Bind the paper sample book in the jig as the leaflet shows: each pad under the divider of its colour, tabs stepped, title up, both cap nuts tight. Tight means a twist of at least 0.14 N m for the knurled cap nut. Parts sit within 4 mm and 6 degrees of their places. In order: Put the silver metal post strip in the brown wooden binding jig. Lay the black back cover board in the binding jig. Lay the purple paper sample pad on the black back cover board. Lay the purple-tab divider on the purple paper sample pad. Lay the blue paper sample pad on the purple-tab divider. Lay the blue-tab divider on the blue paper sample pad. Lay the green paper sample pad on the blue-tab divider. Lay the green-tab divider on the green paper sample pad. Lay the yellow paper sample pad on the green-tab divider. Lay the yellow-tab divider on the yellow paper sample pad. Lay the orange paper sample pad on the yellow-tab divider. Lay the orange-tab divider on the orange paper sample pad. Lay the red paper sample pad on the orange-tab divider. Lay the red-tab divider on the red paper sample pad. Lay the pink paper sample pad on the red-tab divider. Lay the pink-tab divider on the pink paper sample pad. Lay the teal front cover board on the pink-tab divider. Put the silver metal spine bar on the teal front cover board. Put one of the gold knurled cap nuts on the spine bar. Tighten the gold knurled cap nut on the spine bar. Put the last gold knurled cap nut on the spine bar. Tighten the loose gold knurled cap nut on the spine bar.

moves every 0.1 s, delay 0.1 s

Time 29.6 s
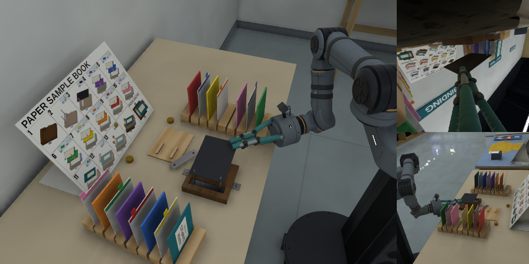C546 R526686417405506469529555422007e595627462

R500507498503500499500
R500508499505500498500
R500508499507500497500
R500507498508500497500
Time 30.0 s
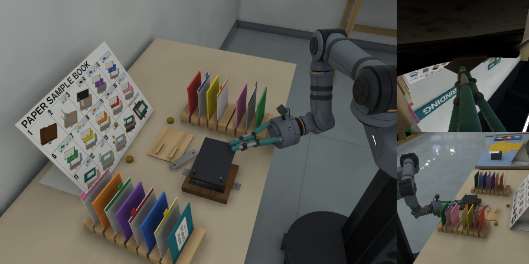C546 R526688417405509469530558424007e594627461

R499507498507500497500
R499508499506500498500
R499508499505500498510
R500505499503500499509
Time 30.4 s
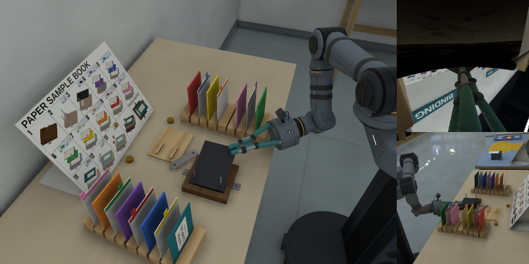C546 R526691416406516471532565431007e593625460

R500502500
hold
hold
hold
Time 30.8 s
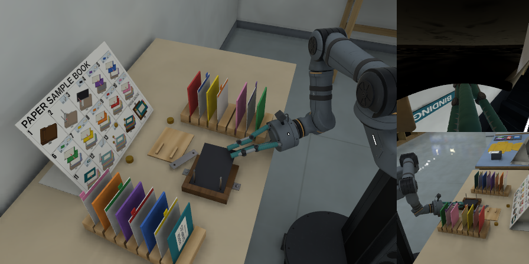C546 R526693416406517471533567433016e592626459

R505500505
R510500510
R515500513
R518498513500500500507
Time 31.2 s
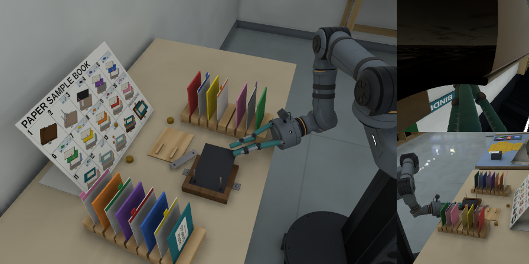C546 R528693419406517471533567433016e596626461

R518488508501499500500
R516476501503496501500e520476509
R511467489508491503500e507468506
R505463480513486506500
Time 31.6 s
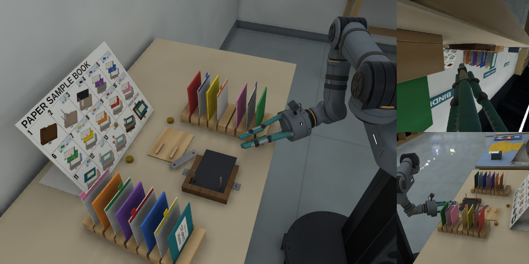C546 R536686421407517469534569436023e607620464

R500462474516483507500
R496462472517481507500
R487466473517481508500
R477472475517482509500
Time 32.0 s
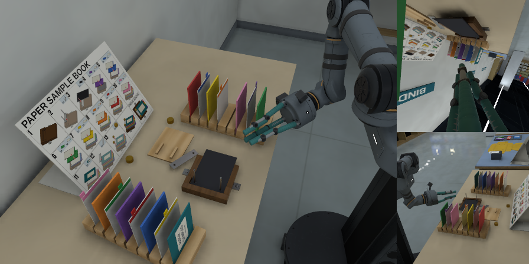C546 R535670411415520451540585465023e600601462

R466479476517482508500
R458483477516482508500
R453485478516482508500
R452487479517483508500
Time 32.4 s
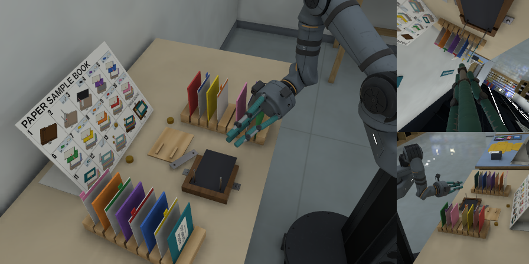C546 R520661401429526434536593498023e577585448

R451487479517483508500
R451486479517483508500
R451486480517483508500
R451488480517484508500
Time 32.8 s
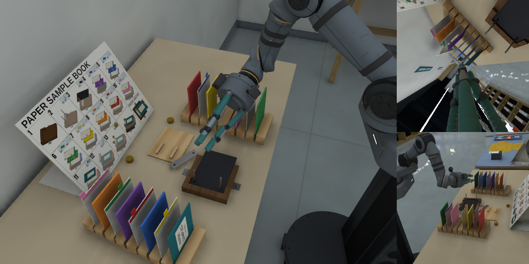C546 R500655392445537425521593530023e561576431

R452492481517484508500
R454497481517484509500
R457503482516484508500
R461509483516485508500
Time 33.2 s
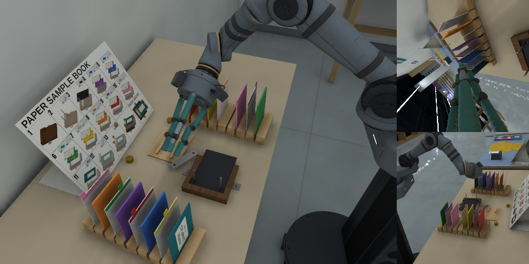C546 R480653384460551424500583556023e549575420

R468515486513488507500
R477519487509492505500
R487520490505496503500
R494517492
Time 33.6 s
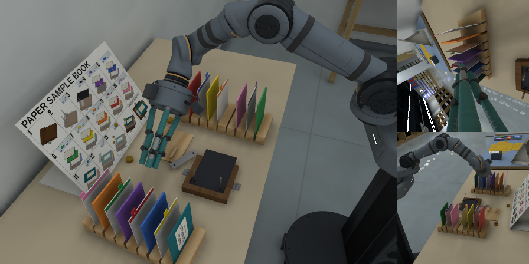C546 R468660378469561427483572567023e539583416

R498511496
hold
hold
hold
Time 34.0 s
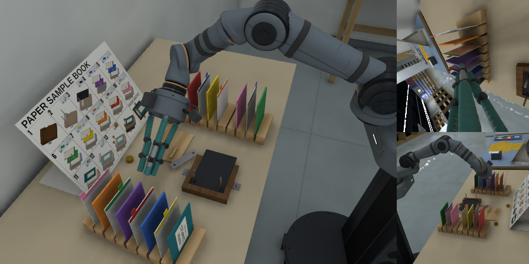C546 R468664377469561427483572568023e537586414

R497505494
R495511488499500499500
R494514484
R493514484
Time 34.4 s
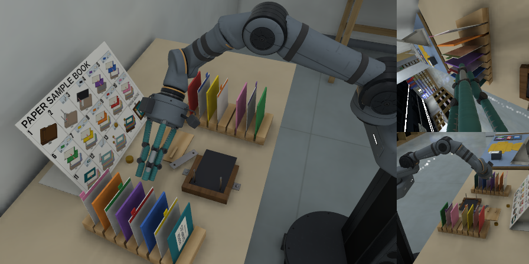C546 R466667373469561427483572567023e536588413

R494512486
R495510488500500500477
R496506494
hold
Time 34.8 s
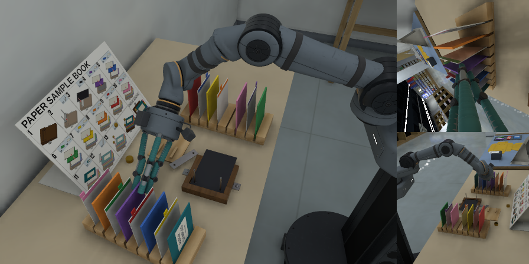C546 R464672367470561427483572567021e533593410

hold
hold
hold
hold
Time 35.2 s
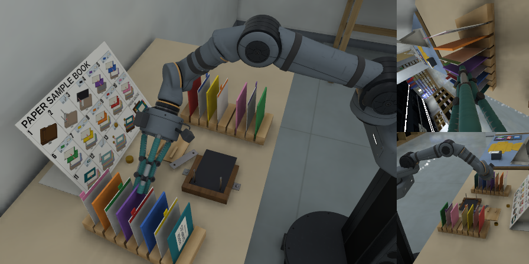C546 R463672368469561427483572567010e533594410

hold
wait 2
R501499499
hold
hold
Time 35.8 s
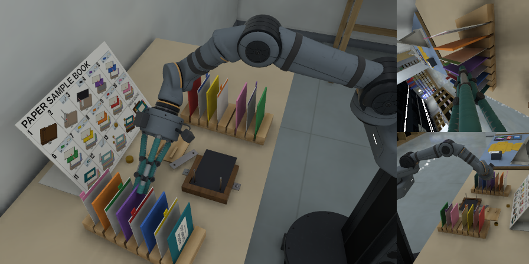C546 R463672368469561427483572567010e533594410

R500492499
R500482500
R500470503498500500500
R501461508496500501500
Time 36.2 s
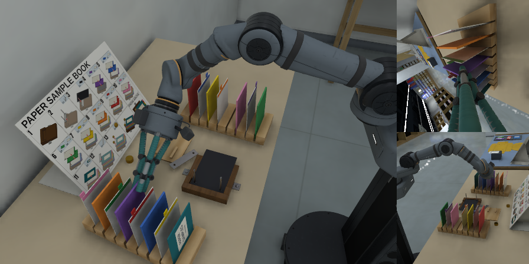C546 R463668368469561427483572567010e534591409

R506455519490500504500e513483517
R511453531484501508500e514491529
R514452538480501510500
R516454538480501509500
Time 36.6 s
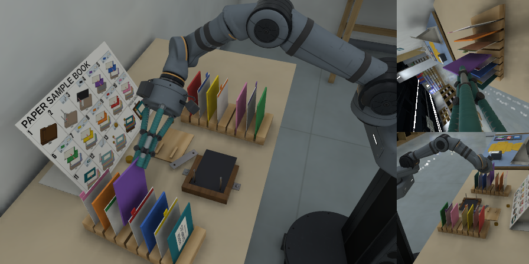C546 R466650375465549420479579558010e539584416

R523464535479505504500
R530476530478508498500
R537488523479510493500
R540499518481511489500
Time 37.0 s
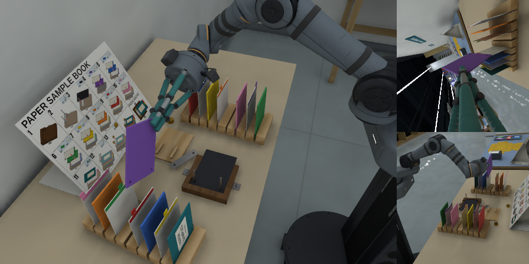C546 R475634390455521413478592534010e546581429

R541506514481512487500
R542511512481511487500
R543515511481511487500
R544518510481511487500
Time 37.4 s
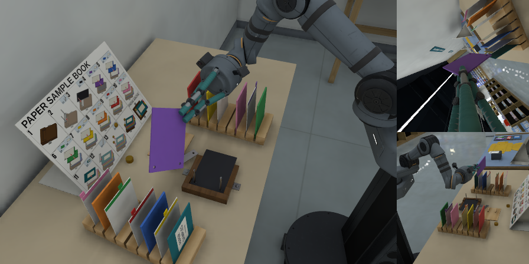C546 R493636397440506420499600509010e557579436

R545519509482511487500
R545519509482511487500
R545519509482511487500
R544519509482511487500
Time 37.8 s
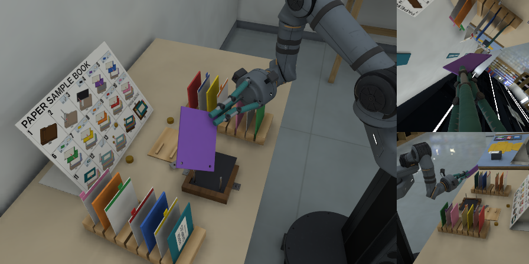C546 R511643401427498432516597480010e568586448

R538521510482512487500
R531524512482512487500
R519529514481511487500
R508533517482511487500
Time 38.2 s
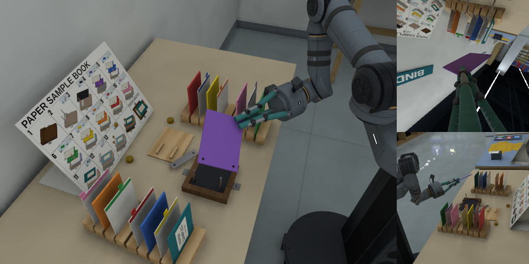C546 R528652406414496449526583451009e588599463

R497536519483511487500
R492536519485511488500
R492532515489508491500e499521497
R494527510492506493500
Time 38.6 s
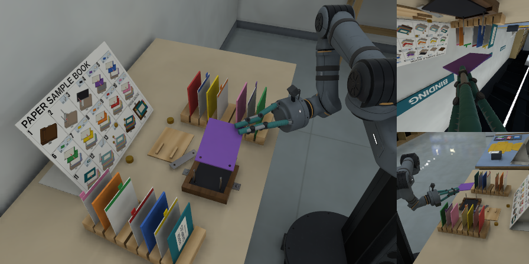C546 R528667414407500464529562427009e596614468

R497521505
R499516502
R500509501500500499500
hold
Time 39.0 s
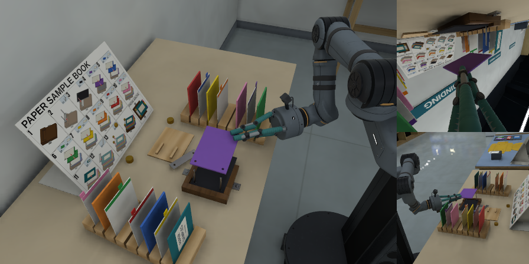C546 R526677417405503469528555421009e595622467

hold
hold
hold
hold
R500500500
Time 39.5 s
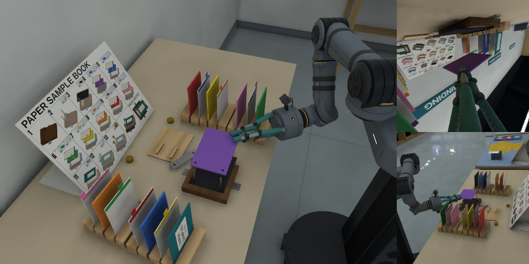C546 R526677417405504469529555421009e595622467

hold
R499500501
hold
R500500500
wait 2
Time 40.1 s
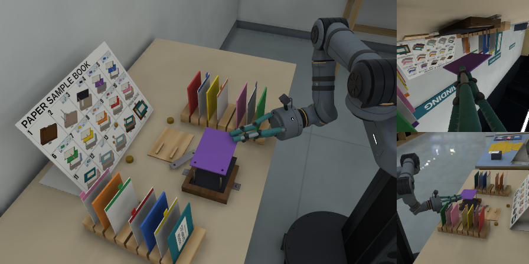C546 R526678417405504468529555421009e595622467

hold
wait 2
R500505500
R499510499500501500500
R498512499
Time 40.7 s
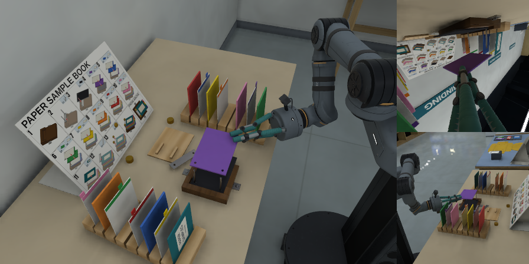C546 R526678417405504468529555421009e595622467

R499512499
R500510499
R500507500501500499500
R499504501
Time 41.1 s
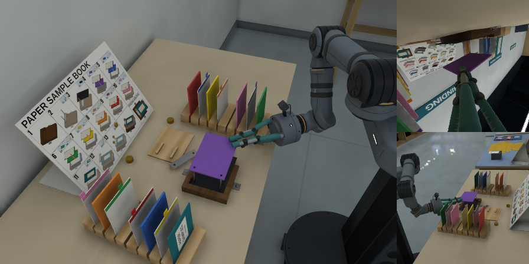C546 R526683417405504469528555421009e595628466

R499502500
hold
R500501499
R501501499501500500500
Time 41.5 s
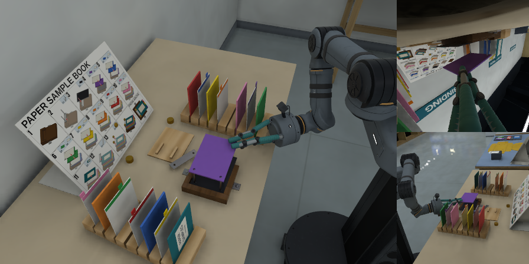C546 R525685417405505469528555421009e594628466

R501500499
R501500500
hold
R500501501
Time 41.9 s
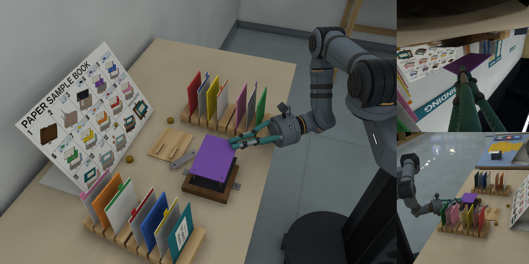C546 R526685417405506469529556422009e595628466

R499501501
R499504500501500500500
R500506499503500499500
R500507499505500498500
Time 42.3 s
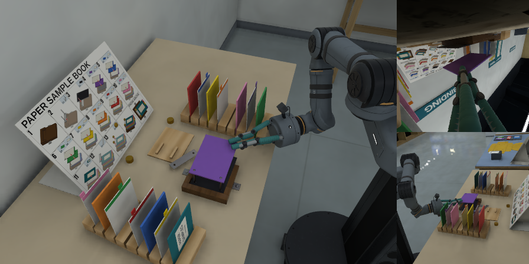C546 R526686417405506469529556422009e594629466

R500507499506500497500
R500508498506500497500
R500508498506500498500
R499508499506500498500
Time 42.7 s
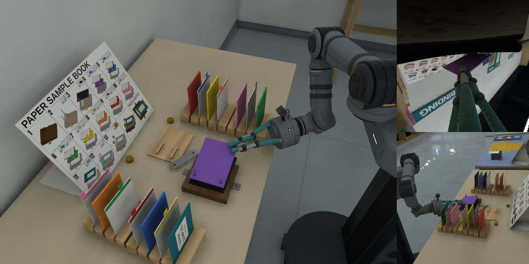C546 R526689416405512470531561427009e594628464

R499507499505500498510
R500505499502500499506
hold
R500500501
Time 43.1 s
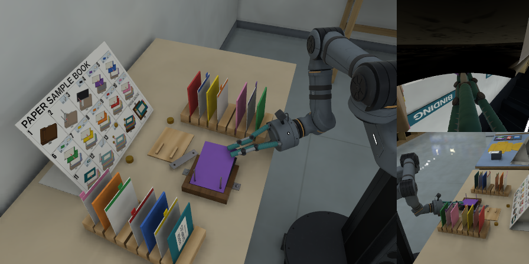C546 R525692416406516471532565431015e593628463

hold
hold
hold
R505500505
R510500510
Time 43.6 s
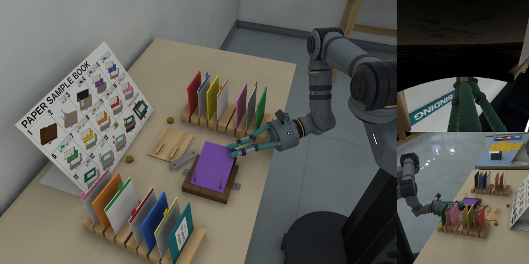C546 R525692416406516471532565431016e593628463

R515500513
R519498513501500500507
R520486510502499501500
R518471507503496501500
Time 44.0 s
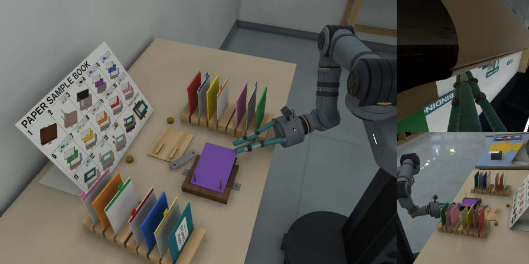C546 R531692421405516472532566431017e603627467

R516457506508490503500
R514448505513485506500
R514443505516482508500
R514443507517481509500
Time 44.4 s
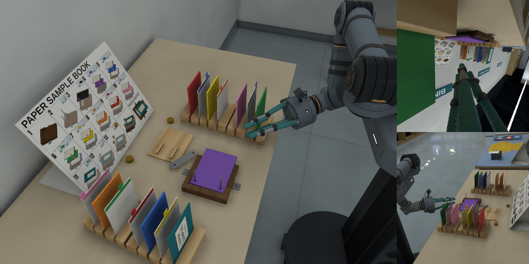C546 R539675424409516462537574444023e609607469

R513449511517481509500
R511457515516481509500e483456490
R509467521516481510500
R507476526516481510500
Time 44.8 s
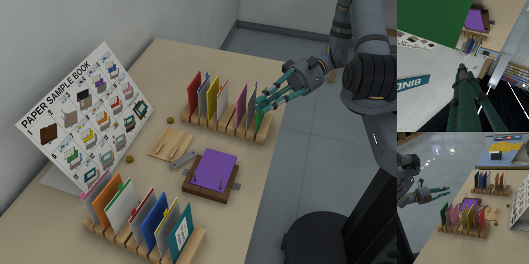C546 R545653429420520443539589476023e603580465

R505485533516481509500
R503492538516481509500
R502497539516481509500
R502499540516482509500
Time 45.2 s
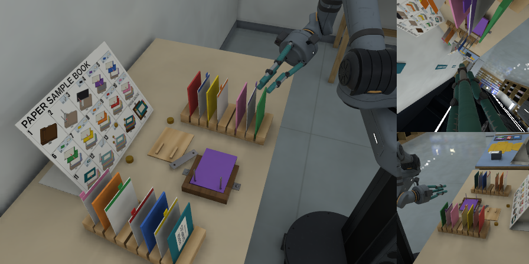C546 R548646442436528428530595510023e595574468

R502499540516482509500
R503500540517482509500
R503505538517482509500
R504509536517482508500
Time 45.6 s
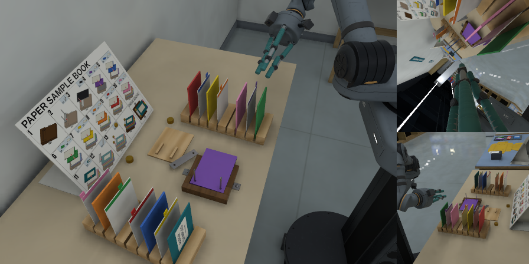C546 R549646459453540421512591539023e589575476

R505515533517482508500
R505521528516483508500
R503525520513486507500
R501526512510490505500e493515503
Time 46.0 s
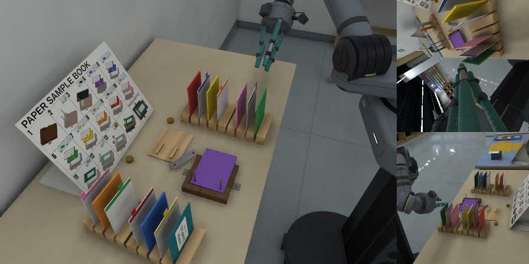C546 R552652474469555422488579560023e585578484

R499524503506495502500
R498519496503498501500
R498511496
R500504499
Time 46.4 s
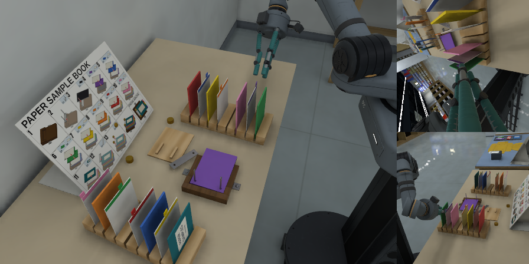C546 R552662476474560425478573565023e582584485

hold
hold
R497505494
R495511489
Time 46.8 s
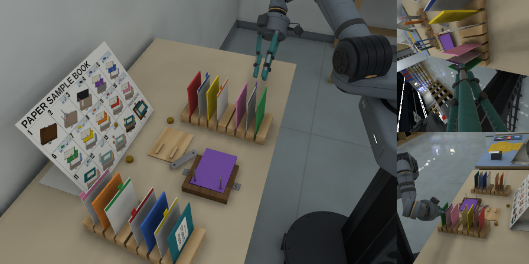C546 R552663476474561425478572566023e582584485

R494513485500501499500
R494513484
R495512485501500500500
R496510489501500500477
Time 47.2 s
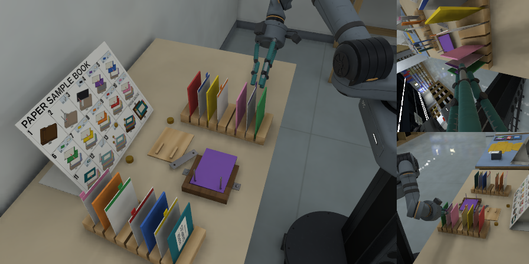C546 R549668470474561425479572566023e580586482

R497506494
R498502499500500500500
hold
hold
